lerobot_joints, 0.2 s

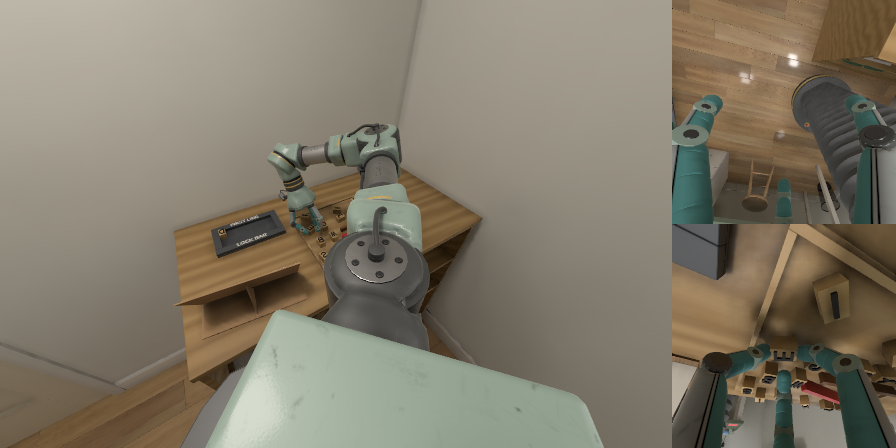R joints 86 88 -103 88 -120 114 -79, 272 -583 887, -34 12 -93, -73 -66 18, 30, tips 0 -25 147, 20 13 147, -18 11 146. L joints 103 39 -82 115 -117 124 -55, 423 160 1088, 0 0 -100, 0 -100 0, 142, tips 0 82 147, 71 -41 147, -71 -41 147. Torso joints 374. Base. Head -74 43. Camera 48 -82 1413, 20 -70 -68, -96 -27 0
{"right_j1.pos": 86.4, "right_j2.pos": 87.9, "right_j3.pos": -103.0, "right_j4.pos": 88.0, "right_j5.pos": -120.4, "right_j6.pos": 114.4, "right_j7.pos": -79.1, "right_grip.pos": 21, "right_thumb_x.pos": 0.0, "right_thumb_y.pos": -24.6, "right_thumb_z.pos": 146.9, "right_index_x.pos": 19.6, "right_index_y.pos": 13.0, "right_index_z.pos": 146.7, "right_middle_x.pos": -18.4, "right_middle_y.pos": 10.6, "right_middle_z.pos": 145.7, "left_j1.pos": 103.2, "left_j2.pos": 38.9, "left_j3.pos": -82.5, "left_j4.pos": 114.9, "left_j5.pos": -117.2, "left_j6.pos": 124.0, "left_j7.pos": -55.2, "left_grip.pos": 100, "left_thumb_x.pos": 0.0, "left_thumb_y.pos": 82.0, "left_thumb_z.pos": 146.6, "left_index_x.pos": 71.1, "left_index_y.pos": -41.1, "left_index_z.pos": 146.5, "left_middle_x.pos": -71.1, "left_middle_y.pos": -41.0, "left_middle_z.pos": 146.5, "t1.pos": 373.6, "forward.pos": 0.0, "left.pos": 0.0, "turn_left.pos": 0.0, "pan.pos": -74.0, "tilt.pos": 43.1}

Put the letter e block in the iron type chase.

{"right_j1.pos": 88.3, "right_j2.pos": 88.7, "right_j3.pos": -101.5, "right_j4.pos": 89.0, "right_j5.pos": -123.2, "right_j6.pos": 119.2, "right_j7.pos": -81.2, "right_grip.pos": 11, "right_thumb_x.pos": 0.0, "right_thumb_y.pos": -20.9, "right_thumb_z.pos": 145.7, "right_index_x.pos": 16.7, "right_index_y.pos": 9.5, "right_index_z.pos": 145.4, "right_middle_x.pos": -18.4, "right_middle_y.pos": 10.8, "right_middle_z.pos": 145.5, "left_j1.pos": 103.2, "left_j2.pos": 38.9, "left_j3.pos": -82.5, "left_j4.pos": 114.9, "left_j5.pos": -117.2, "left_j6.pos": 124.0, "left_j7.pos": -55.2, "left_grip.pos": 100, "left_thumb_x.pos": 0.0, "left_thumb_y.pos": 82.0, "left_thumb_z.pos": 146.6, "left_index_x.pos": 71.1, "left_index_y.pos": -41.1, "left_index_z.pos": 146.5, "left_middle_x.pos": -71.1, "left_middle_y.pos": -41.0, "left_middle_z.pos": 146.5, "t1.pos": 373.6, "forward.pos": 0.1, "left.pos": 0.1, "turn_left.pos": 0.0, "pan.pos": -74.0, "tilt.pos": 43.0}
